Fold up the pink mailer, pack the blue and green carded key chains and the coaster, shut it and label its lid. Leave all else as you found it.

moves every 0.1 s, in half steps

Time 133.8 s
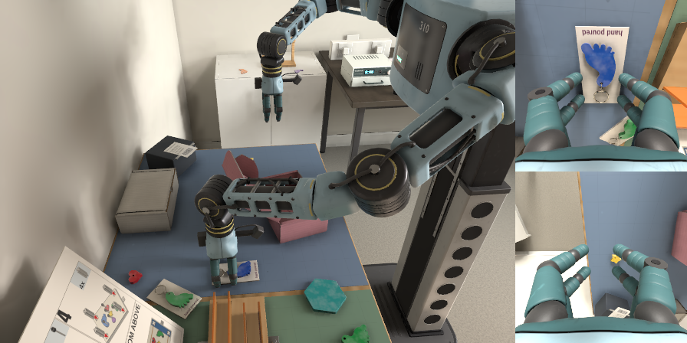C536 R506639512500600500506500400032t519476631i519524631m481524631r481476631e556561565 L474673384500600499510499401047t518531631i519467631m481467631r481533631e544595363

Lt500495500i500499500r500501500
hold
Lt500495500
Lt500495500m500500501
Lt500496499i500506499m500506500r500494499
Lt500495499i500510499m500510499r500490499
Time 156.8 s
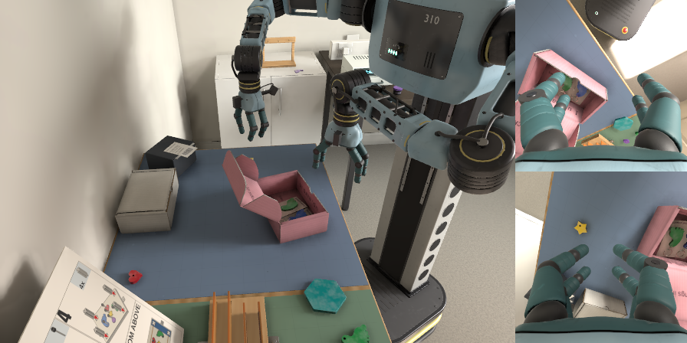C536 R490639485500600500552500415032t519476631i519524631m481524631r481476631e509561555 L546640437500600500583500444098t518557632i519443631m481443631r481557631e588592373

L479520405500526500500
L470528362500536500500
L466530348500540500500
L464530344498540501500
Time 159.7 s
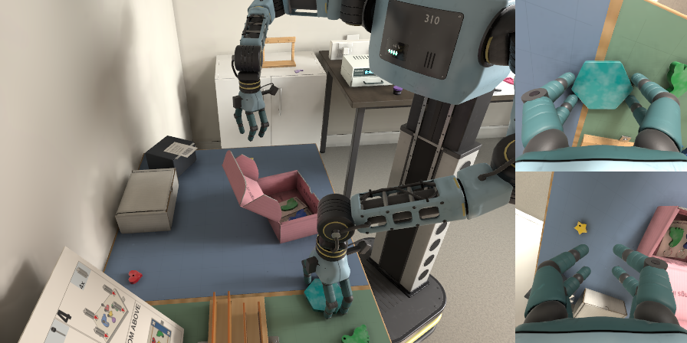C536 R490639485500600500552500415032t519476631i519524631m481524631r481476631e509561555 L529673368500600500534500406075t518549631i519457631m481456631r481546631e600590363

Lt500496500i500505500m500505500r500495500
Lt500496500i500501500m500505500r500500499
Lt500496500m500505500r500501500
Lt500496500m500499500
Lt500499500i500504500m500503500r500495501
Lt500495500i500509500m500509500r500489500
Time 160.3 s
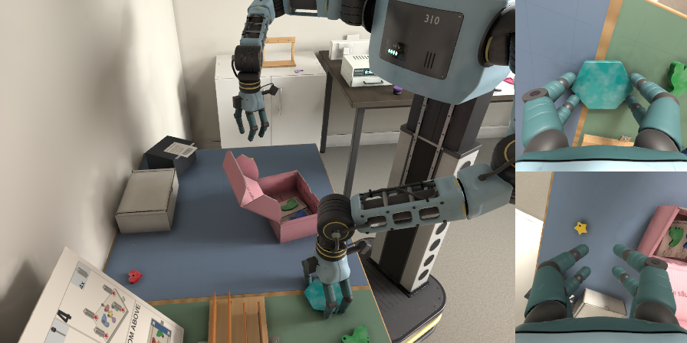C536 R490639485500600500552500415032t519476631i519524631m481524631r481476631e509561555 L529673368500600500534500406071t518546631i519459631m481459631r481545631e600590363

Lt500491500i500515499m500515499r500485500
L502496499i500515499m500515499r500485500
L502490499
L502472499r500486499
L503452501
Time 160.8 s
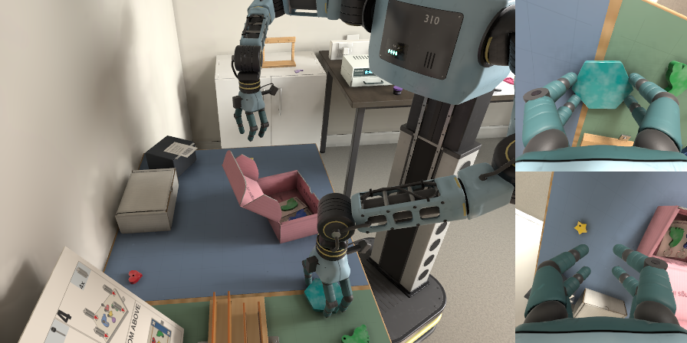C536 R490639485500600500552500415032t519476631i519524631m481524631r481476631e509561555 L529672368500600500534500406068t518544631i519460631m481461631r481544631e601589363

L503426501
L503410501
L503426501
L503456501
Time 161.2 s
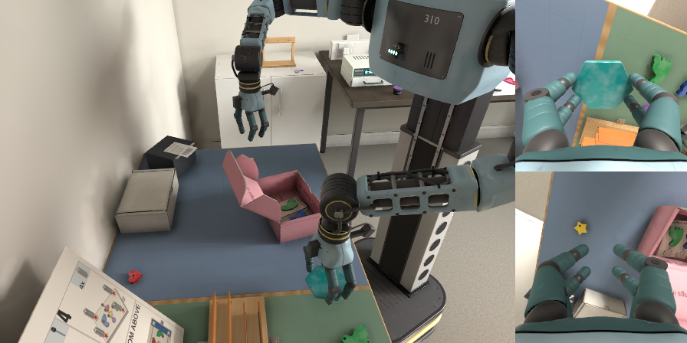C536 R490639485500600500552500415032t519476631i519524631m481524631r481476631e509561555 L529660368499600500534500406068t518544631i519460631m481461631r481544631e603585359

hold
hold
hold
L527480540500504500500
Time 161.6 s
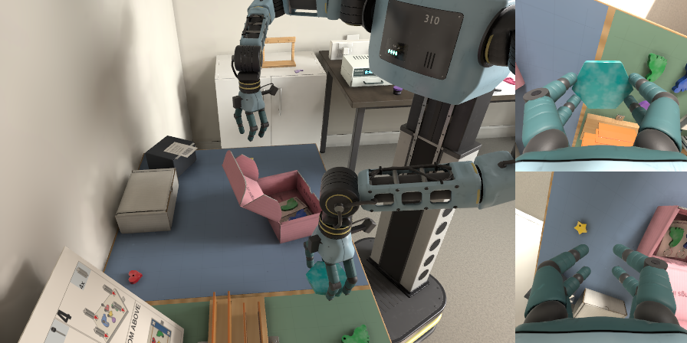C536 R490639485500600500552500415032t519476631i519524631m481524631r481476631e509561555 L529658368500600500534500406068t518544631i519460631m481461631r481544631e603584359

L552464581500508500500
L563454619500512500500
L556456634499516498500e509494495
L530468646501518497500e474502511
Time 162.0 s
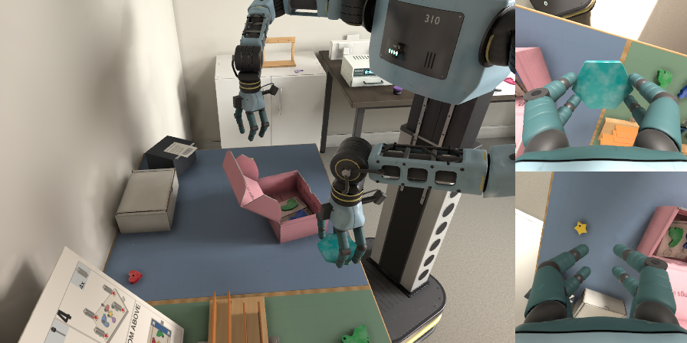C536 R490639485500600500552500415032t519476631i519524631m481524631r481476631e509561555 L537652385499600499528500404068t518544631i519460631m481461631r481544631e608583357

L505480651502520499500e442510528
L485492657502520499500
L473496659502520499500
L460500653502520499500
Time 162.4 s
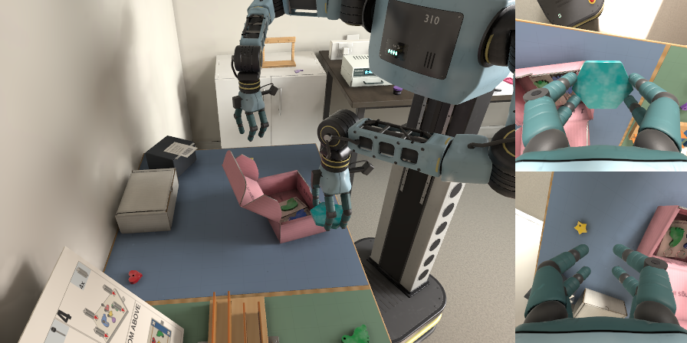C536 R490639485500600500552500415032t519476631i519524631m481524631r481476631e509561555 L535650410500600500517500401068t518544631i519460631m481461631r481544631e597585363

L444502642502518499500
L422508622501518502500
L406516604501516502500
L412534579501512502500
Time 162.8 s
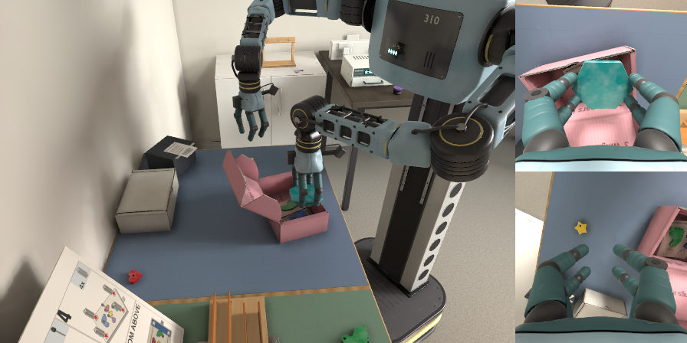C536 R490639485500600500552500415032t519476631i519524631m481524631r481476631e509561555 L522652430501600500507500400068t518544631i519460631m481461631r481544631e581588378

L430554554501508502500
L459576529
L482590513
L497580502
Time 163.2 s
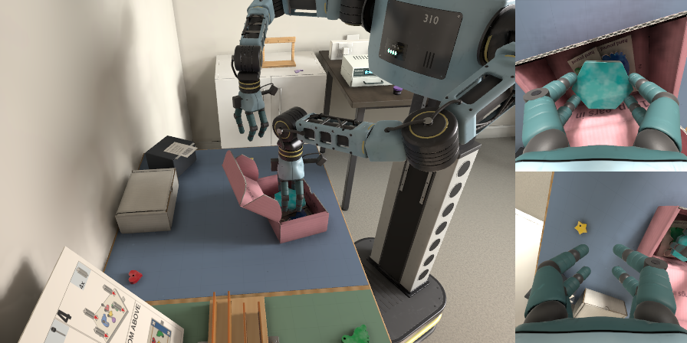C536 R490639485500600500552500415032t519476631i519524631m481524631r481476631e509561555 L515664435501600500505500400068t518544631i519460631m481461631r481544631e575592390

L502558496
L502530496
hold
L503504498
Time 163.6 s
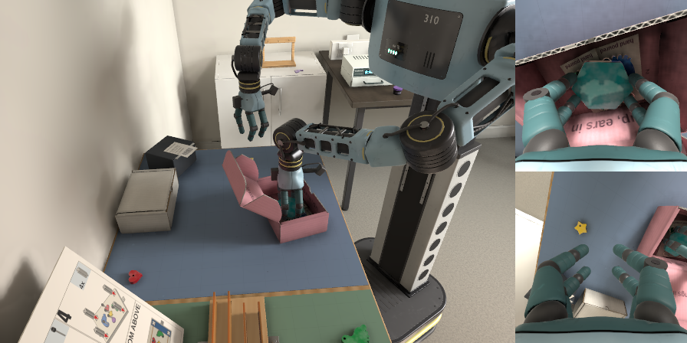C536 R490639485500600500552500415032t519476631i519524631m481524631r481476631e509561555 L515669435500600500505500400068t518544631i519460631m481461631r481544631e576595393

hold
hold
Rt500497500i500503500m500503500r500497500 Lt500496500i500507499m500507499r500493500
L503498498t500501500i500501500m500501500r500500501
Ri500503500 L503494498t500502500i500498500m500498500r500502500
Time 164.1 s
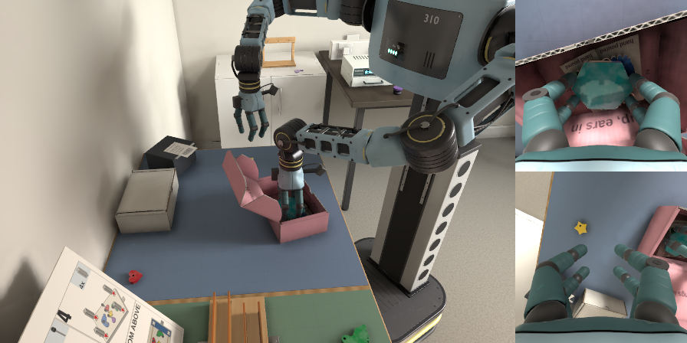C536 R490639485500600500552500415036t519473631i519526631m481527631r481474631e509561555 L515669435500600500505500400070t518546631i519459631m481460631r481545631e576595392

L503486498t500504500i500496500m500496500r500504500
L502468499t500508500i500488500m500488500r500508500e494482490
L502442499t500508500i500488500m500488500r500508500
L502408499t500503500i500492500m500492500r500504500
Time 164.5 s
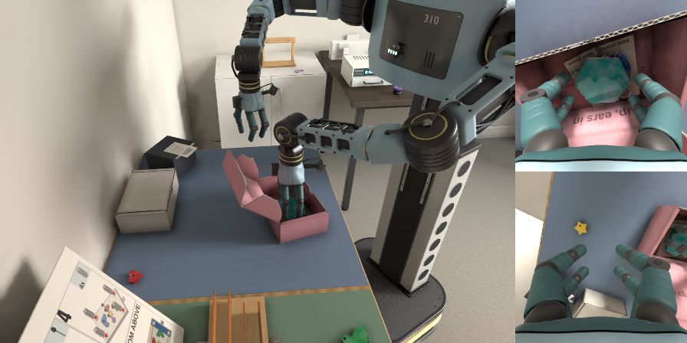C536 R490639485500600500552500415038t519473631i519527631m481527631r481473631e509561555 L515664435500600500505500400089t518554631i519449631m481449631r481552631e575593391

L502384499i500497500
L503404498
L504442500
hold
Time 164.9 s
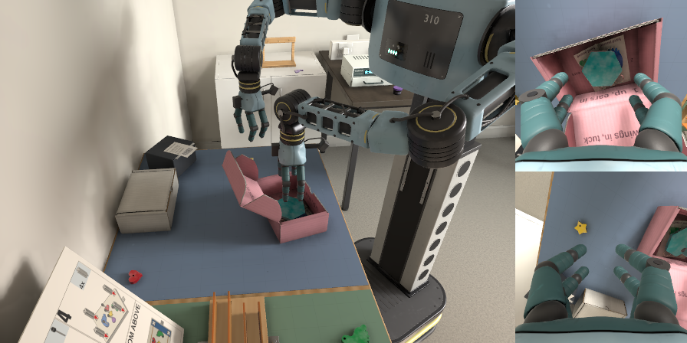C536 R490639485500600500552500415038t519473631i519527631m481527631r481473631e509561555 L515650435500600500505500400089t518553631i519447631m481448631r481552631e574587386

hold
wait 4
R503496498
hold
hold
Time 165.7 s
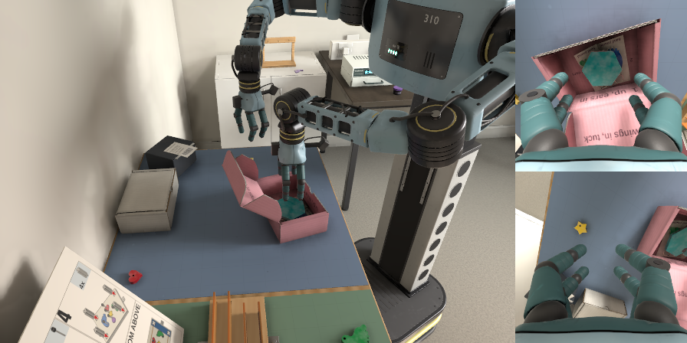C536 R490639485500600500552500415038t519473631i519527631m481527631r481473631e509561555 L515650435500600500505500400089t518553631i519447631m481448631r481552631e574587387

hold
R451488500500522500500 L513476471526494505500t500494500i500505500m500505500r500495500
R401476495500544500500 L525458440553488510500t500488500i500511500m500511500r500489500
R371464476500566500500 L534458414574482514500t500488500i500511500r500489500
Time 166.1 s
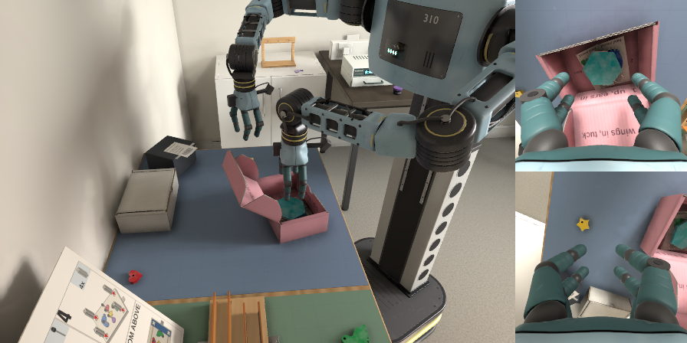C536 R484638485500600500544500410038t519473631i519527631m481527631r481473631e508561554 L516647432498599511507511401079t518547631i519451631m481452632r481548631e579588380

R375458449501576502500 L540472401584480515500t500488500i500511500m500511500r500489500
R392452423501584502500e461486402 L542490400587478515500t500488500i500511500m500511500r500489500
R409452405499588503500e458488385 L541502402587478515500t500488500i500511500m500511500r500489500
R431450390499590503500e465484374 L541522405585478516500t500488500i500512500m500511500r500488500
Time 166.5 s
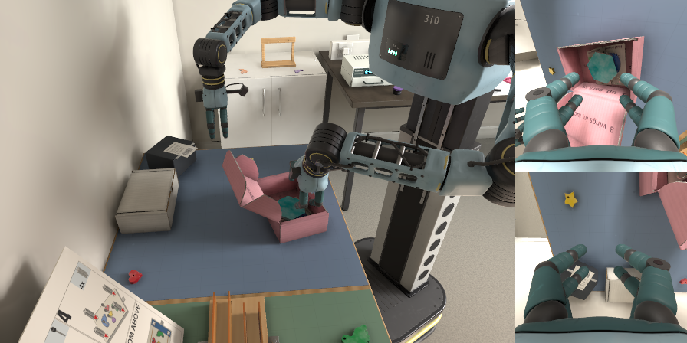C536 R465631475501600501502501400038t519473631i519527631m481527631r481473631e502559540 L522644418488584553515555418051t518532631i519464631m481465632r481535632e602594365

R453452376499588503500 L538538409579478515500t500488500i500512500m500512500r500488500
R486456361499582503500 L528536431558482511500t500488500i500513500m500513500r500487500
R515460355499572503500 L517522459i500513500m500513500r500487500
R527472390499550503500 Lt500494500i500508500m500507500r500494500
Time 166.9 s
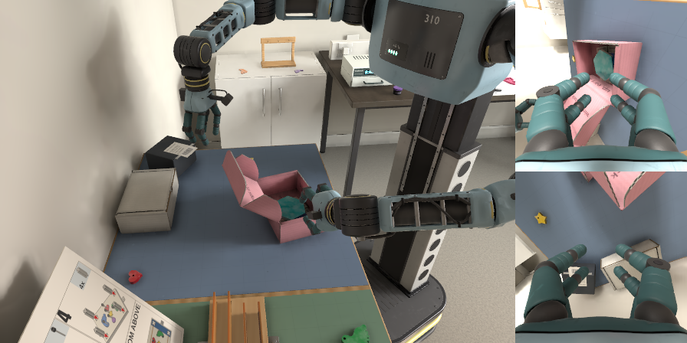C536 R459624454501600501457501410038t519473631i519527631m481527631r481473631e498557519 L526648407476559577517581444023t518518631i519479632m481479632r481521632e615600365

R521484438 Lt500496500i500506500m500507500r500494500
R511492479498512501500 Lt500497499i500505498m500505498r500495498
L500500504500500500500t500492497i500512495m500512495r500487495
Lt500499500i500502500m500502500r500498500
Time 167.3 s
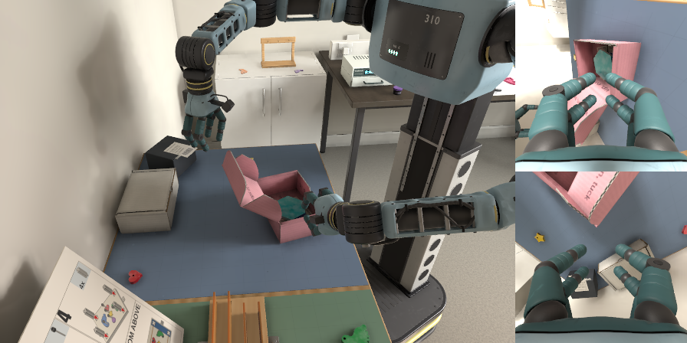C536 R462622446500600500446500416038t519473631i519527631m481527631r481473631e499557513 L526648406475558578517582445009t518512630i519487630m481487630r481513630e615600365

L501500502t500502501m500499501
R502524499 L500512504
R502564499 L499538514
R502594499498498501500e501536478 L498558520
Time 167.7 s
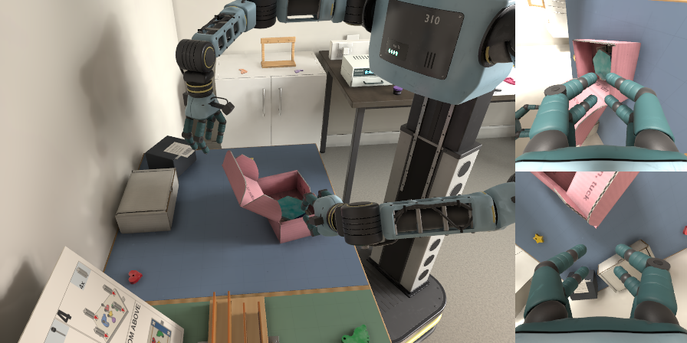C536 R462625446500600500446500416038t519473631i519527631m481527631r481473631e499559513 L526650407475557578517582445011t518514631i519487631m481487631r481513631e615601365

R500600500e503540477 L496564521
R504578500 L498554515
R513546502 L502542511
R522520501 L503532505
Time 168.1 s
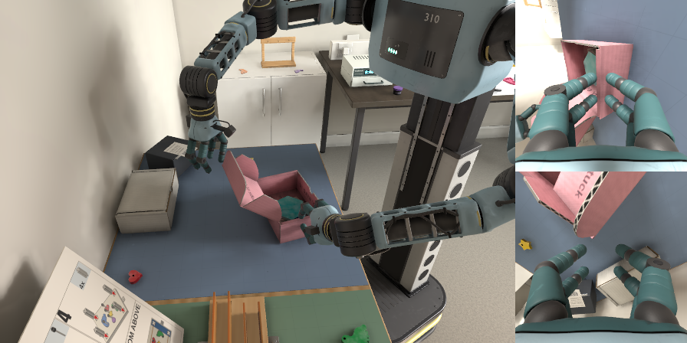C536 R462639446500600500447500415038t519473631i519527631m481527631r481473631e499564511 L525660410476557578517582446011t518514631i519486631m481486631r481513631e612604369

R524506502 L502526503
R534500503 L501522502
R549496503
R568490508 L500514504i500505499m500505499
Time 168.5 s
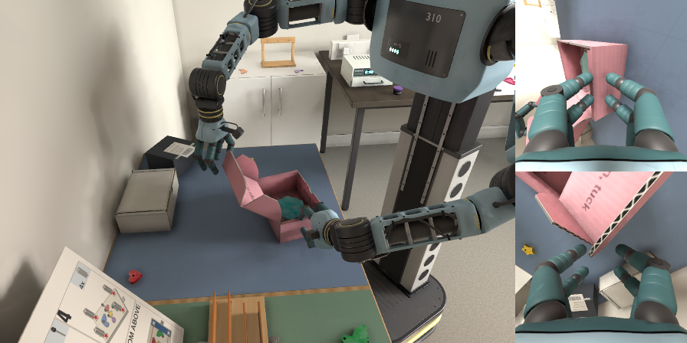C536 R467640446500600499447499415038t519473631i519527631m481527631r481473631e499564513 L526662409475556579517583446017t518514631i519481632m481481632r481513631e611605371

R590480513 L501510506i500508498m500507499
R603474519 Li500509498m500509499
R604474525e499476548 Li500510498m500510498
R598480530 L500508507i500511498m500511498
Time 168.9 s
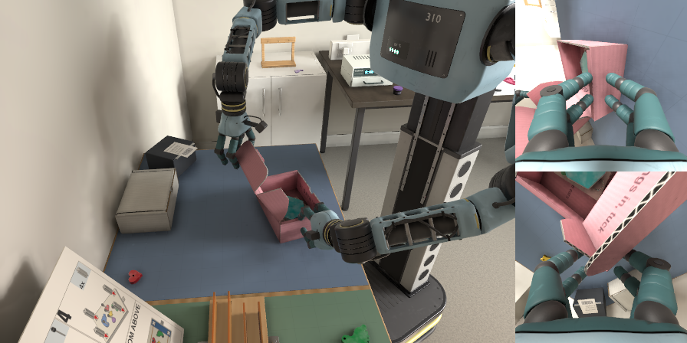C536 R482637448499600499447499415038t519473631i519528631m481527631r481473631e499561521 L526662409475556579517583446017t518514631i519481632m481481632r481513631e611605371

R588488529 L500508507495498499500i500512497m500512497
R574496525 L500508507484498493500i500512497m500512497e497488488
R559504520i500499500 L500506507467500488500i500513497m500512497
R545508517 L500504507456500485500i500513497m500512497
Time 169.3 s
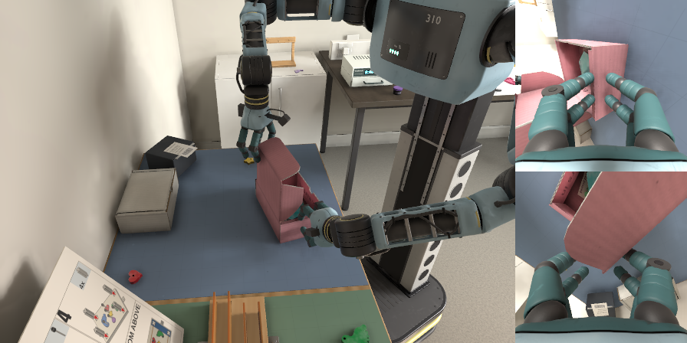C536 R495635452499600499447499415039t519473631i519528631m481527631r481473631e499559526 L525661409475561575519579442014t518514631i519483632m481483632r481513631e612604369

R536510513i500498500 L500504507453500484500m500512497
R533512512 L500508507462498488500i500512497m500512497
R535514511502500499500 L500510504474500492500i500512497
R538514512 L502516503493500497500m500511497
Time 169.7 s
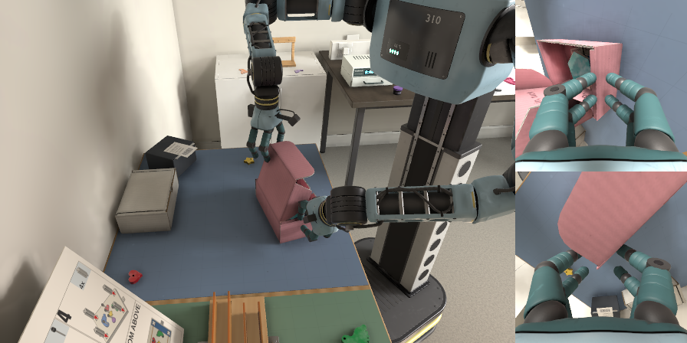C536 R501637454499600499447499415039t519473631i519528631m481527631r481473631e499560528 L525660410480577561523564427011t518514631i519486631m481486631r481513631e610599366

R542512514 L503520501514500503500i500511497
R544512515i500498500 L503524498533500508500
R550512516e501500506 L503526498543500513500i500510497m500509497e507526519
R545510512 L503526498540500511500e505532527
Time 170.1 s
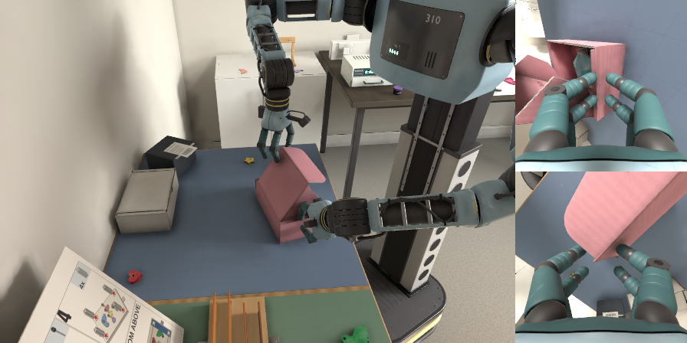C536 R508639457499600500447500415039t519473631i519528631m481527631r481473631e499561529 L525661410477566571520575437011t518514631i519487631m481487631r481513631e611602367

R529506508 L503522498526498508500m500509497
R514504503i500497500 L503518501
hold
hold
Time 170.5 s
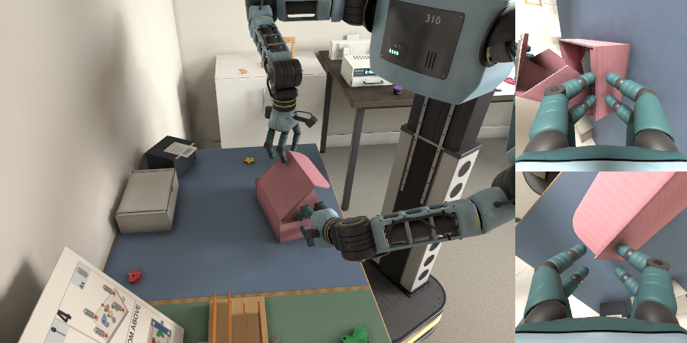C536 R512640458500600500447500415039t519473631i519528632m481527631r481473631e499561529 L525661410474556579517583447013t518514631i519485632m481485631r481514631e611605369

Ri500497499 Li500512496
hold
Lm500511496
R508502505502502492500t500492500i500507500m500508500r500491500
R520506509506506480500i500509500 Li500513496
R534508503509522473500i500509500r500493500 Lm500512496
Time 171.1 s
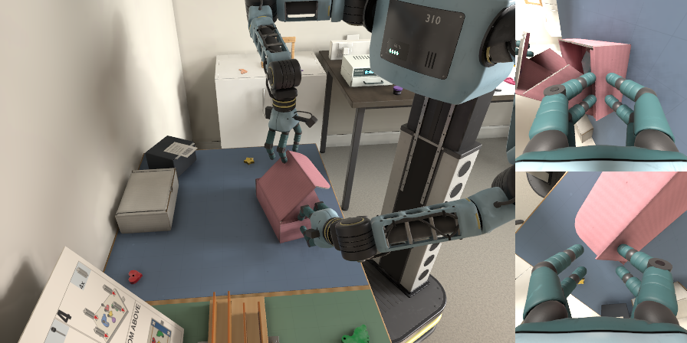C536 R513640458503600501446502416048t519467631i519532631m481532631r481468631e499561529 L525661410474556579517583447012t518514631i519485631m481485631r481514631e612605369

R550504486513546476500i500507500 Li500513495
R562500460515566482500t500499500
R569496432515580491500e495504419
R570498411511580503500e500506400
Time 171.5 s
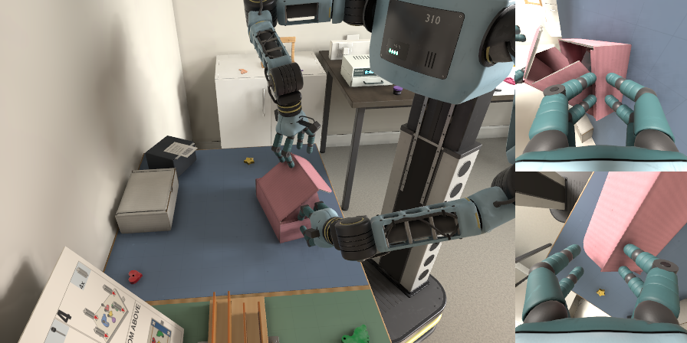C536 R522641454516599505424515437057t519465631i519539631m481535631r481465631e499563522 L525661410474556579517583447012t518514631i519486631m481486631r481514631e612605369

R565502392504574518500i500499500e505498382
R554508404495558531500i500498500 Lm500512496
R537512438487536543500
R520516471482516551500i500497500 Li500513496
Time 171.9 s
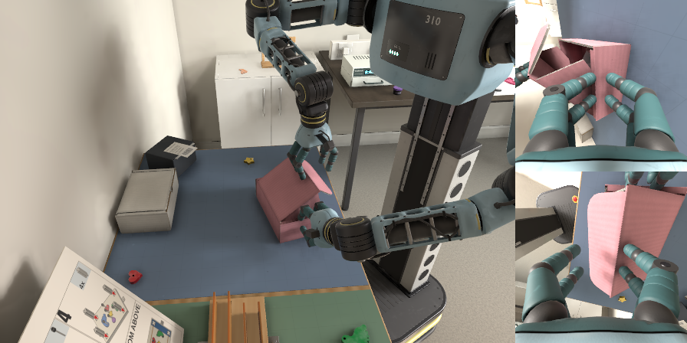C536 R531641439503600502406504467057t519465631i519538631m481536631r481465631e500563505 L525661410474556579517583447012t518514631i519485631m481485631r481514631e612605369

R510518494480504556500
R505522501478500565500
R501528502474500577500 Li500514496m500513496
R493530497474500577500m500500499
